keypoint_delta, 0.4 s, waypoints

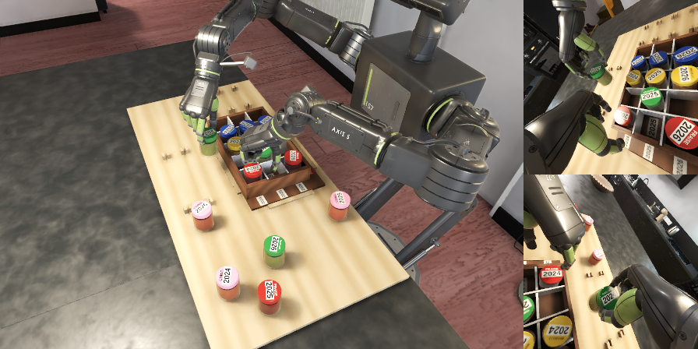R -135 602 755, 0 100 0, -35 0 -94, 25, tips 15 19 124, 16 74 125, 6 44 64, -10 41 57, -22 41 52. L -4 634 683, 0 100 0, 93 0 -36, 38, tips 15 -10 124, 15 -84 125, 7 -44 74, -9 -40 66, -21 -40 59. Base. Camera 759, 0 70 71, 100 0 0

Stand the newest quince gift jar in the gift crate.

R574485501494501487505501514t501518497i502482496m500501498r500502499l500500499 L420505438499499499499499499t500500500i500500500m500500499r500501500l500501501 B500500500
